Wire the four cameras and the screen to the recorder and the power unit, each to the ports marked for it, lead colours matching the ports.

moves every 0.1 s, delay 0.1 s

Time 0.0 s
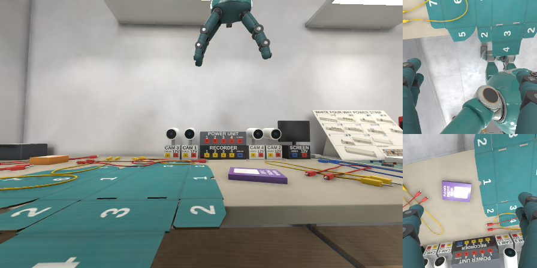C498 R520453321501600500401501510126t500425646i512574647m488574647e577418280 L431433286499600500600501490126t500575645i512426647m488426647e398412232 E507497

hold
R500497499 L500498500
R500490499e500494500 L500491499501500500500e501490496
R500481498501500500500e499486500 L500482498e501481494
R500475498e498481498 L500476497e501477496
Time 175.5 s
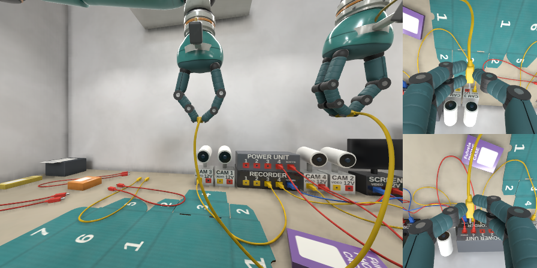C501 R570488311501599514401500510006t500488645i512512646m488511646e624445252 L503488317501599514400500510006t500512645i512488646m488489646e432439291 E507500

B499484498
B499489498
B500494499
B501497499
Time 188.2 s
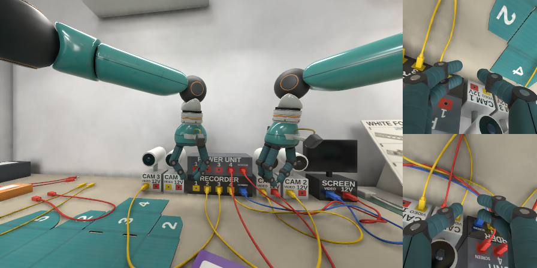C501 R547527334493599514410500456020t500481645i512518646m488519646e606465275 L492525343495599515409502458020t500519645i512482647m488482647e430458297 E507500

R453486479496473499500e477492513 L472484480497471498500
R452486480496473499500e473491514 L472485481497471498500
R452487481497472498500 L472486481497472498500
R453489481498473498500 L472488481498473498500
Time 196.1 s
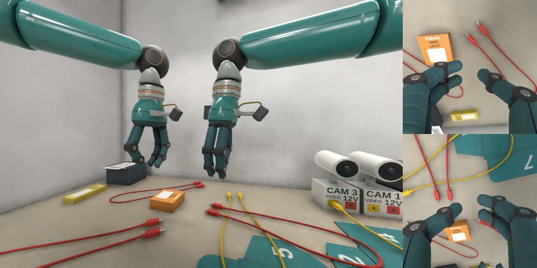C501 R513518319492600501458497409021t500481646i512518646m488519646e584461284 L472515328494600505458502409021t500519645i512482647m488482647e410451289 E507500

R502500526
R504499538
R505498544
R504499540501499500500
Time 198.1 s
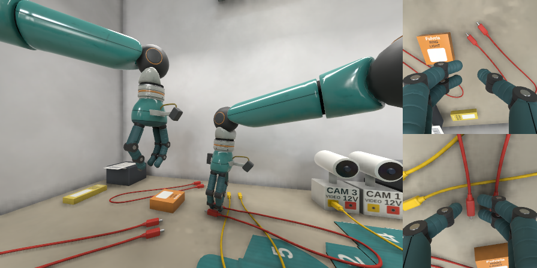C501 R515549344492600501458497409020t500481645i512518646m488519646e570480288 L472515329494600505458502409021t500519645i512482647m488482647e410451289 E507500

R500502500
Ri500501500
hold
Rt500503500i500497500m500496500
R499501500498500497500t500504500i500496500m500495500
R498501499496500493500t500504500
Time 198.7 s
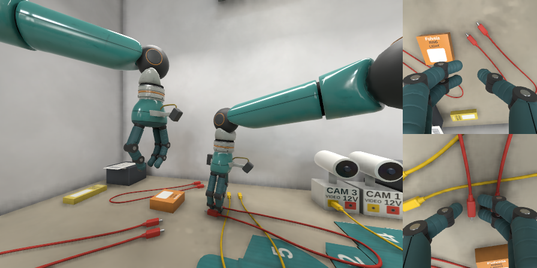C501 R515549344492600501458498409020t500481645i512518646m488518646e570480288 L472516329494600505458502409021t500519645i512482647m488482647e410451289 E507500

Rt500504500i500496500m500495500
Rt500504500i500496500m500495500 L501499500
Rt500504500i500496500m500495500 L507499501
R500500500t500499500i500495500m500499500 L514500502
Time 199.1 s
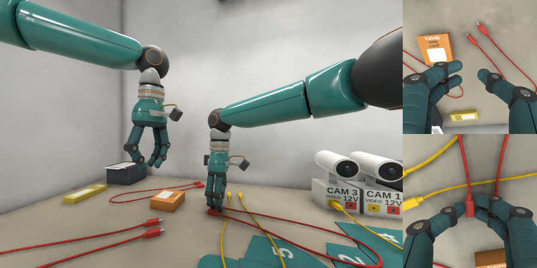C501 R515549344498600498458498409010t500486645i512514646m488513647e565480288 L472515328494600505458502409021t500519645i512482647m488482647e411451289 E507500

R500496500t500507497i500495498m500495498 L519500503
R500490500t500514493i500490495m500489495 L523500503
R502482499t500522489i500486493m500484492 L526500503
R506477498t500520490 L526500503
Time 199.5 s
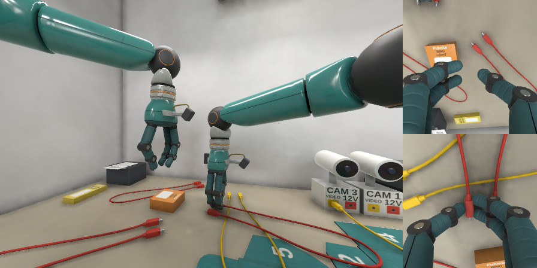C501 R515547343498600498458497409007t500487645i512511646m488512647e565479288 L480515330494600505458502409021t500519645i512482647m488482647e417452292 E507500

R514471495i500486494e520481498 L525500503
R523468491500500501500e532478496 L525501504
R531471488501500502500 L525501504
R536477486501500502500 L526500503e525499504
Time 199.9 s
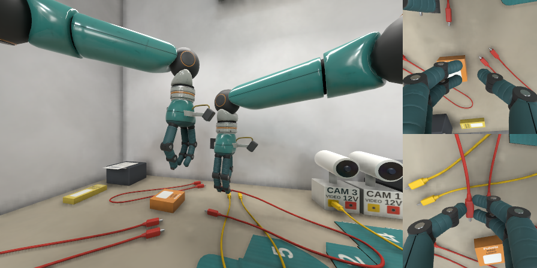C501 R523533341497600499458498409006t500488644i512511646m488511646e579469287 L492515332494600505458502409021t500519645i512482647m488482647e430453296 E507500

R538482485500500502500 L526499503501500500500
R539486485500500502500 L525500503
R541489485500500502500 L524501503
R540490485501500502500 L524500503
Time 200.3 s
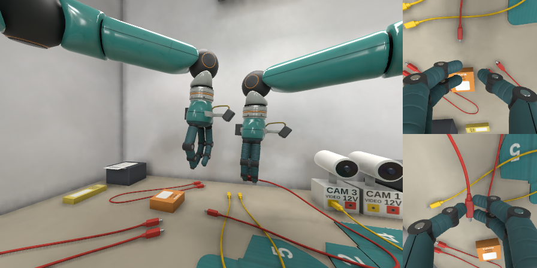C501 R540526335494600500458498409006t500488644i512511646m488511646e598466280 L504515333494600505458502409021t500519645i512482647m488482647e442453298 E507500

R534493487e531494480 L521500503
R525495491500500501500e521494485 L515500502
R512497495 L507500501
R503501498
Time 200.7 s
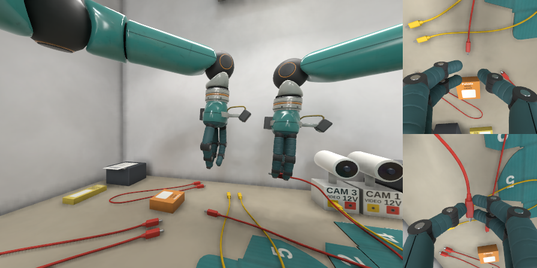C501 R553523330491600501458498409006t500488644i512511646m488511646e608464273 L511515335494600506458502409021t500519645i512482647m488482647e448454298 E507500

L500500501
hold
L501502500
L500514501500501500500
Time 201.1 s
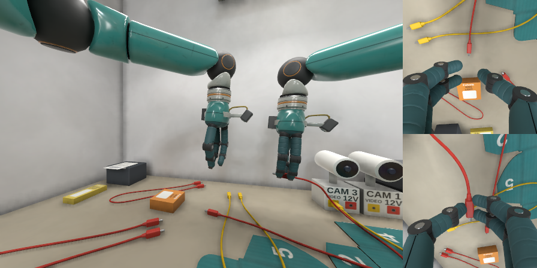C501 R554523330492600501458497409006t500488644i512511646m488511646e608464273 L512515335494600506458503409021t500519645i512482647m488482647e449454298 E507500

L500528502
L500541503e502519504
L500548503e503522503
L500546502e503524503
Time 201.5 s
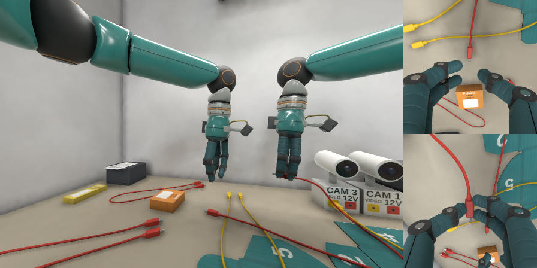C501 R554523330492600501458497409006t500488644i512511646m488511646e608464273 L512526336494600506458502410021t500519645i512482647m488482647e449460299 E507500

L500538502e502521502
L499529501e502516501
L500518500
R500499500 L501511500
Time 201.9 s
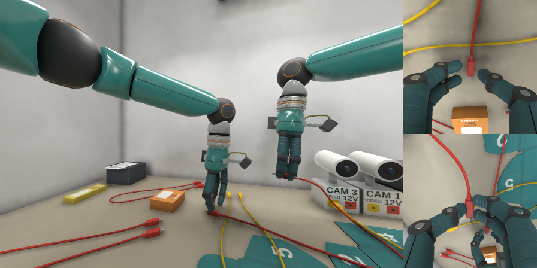C501 R554523330492600501458497409006t500488644i512511646m488511646e608464273 L512545336494600506457503410021t500519645i512482647m488482647e451470300 E507500

L500509499
hold
hold
hold
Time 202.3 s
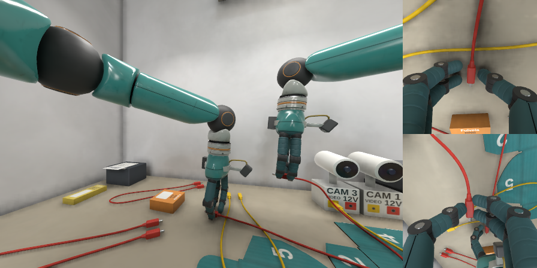C501 R554523330492600501458497409006t500488644i512511646m488511646e608464273 L512547336494600506457503410021t500519645i512482646m488482647e451471300 E507500

L500501499t500496500i500504500m500505500
L500501499500501500500
Lt500496500i500505500m500506500
R500499500 Lt500496500i500504500m500506500
R498495498500505500500 Lt500496500i500504500m500506500
